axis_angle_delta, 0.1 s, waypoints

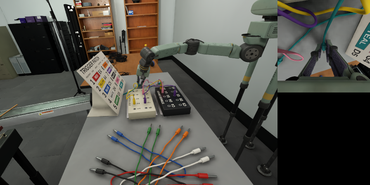R 933 167 34, 30 -25 -92, 95 17 26, 13. Base. Camera 727 1008 447, 22 -84 -49, -97 -22 -6

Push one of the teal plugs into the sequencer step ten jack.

position: 0.0 0.0 1.8; rotation: -0.91 -0.17 -0.38 0.5; gripper: 0.0
base: 0.0 0.0 0.0
